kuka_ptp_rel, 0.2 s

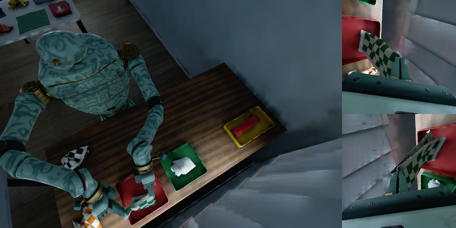R joints 118 23 -106 71 -116 55 129, 743 -104 293, 69 21 -69, -71 0 -70, 3. L joints 85 3 -42 65 59 -94 -27, 743 31 295, 69 -22 -69, 71 1 71, 2. Torso joints 255. Base. Camera 763 118 1005, -37 21 -91, 50 87 0

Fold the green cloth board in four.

R: PTP_REL {A1 3.26, A2 1.20, A3 0.73, A4 2.59, A5 2.57, A6 4.57, A7 -2.25}
R: GRIP(3.6)
L: PTP_REL {A1 1.55, A2 -0.13, A3 1.82, A4 3.10, A5 5.08, A6 -8.81, A7 4.75}
L: GRIP(3.5)
